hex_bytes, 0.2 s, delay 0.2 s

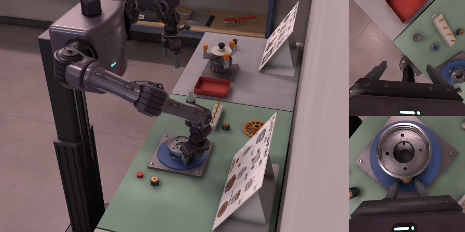R 48 1249 1434, -17 94 30, 88 0 48, 42. L -29 1037 1898, 0 100 0, 45 0 -89, 110. Base. Camera 1289, -1 58 81, 100 2 0

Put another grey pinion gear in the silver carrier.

7F67F87FB8008008009D9800800800800800800000800800800
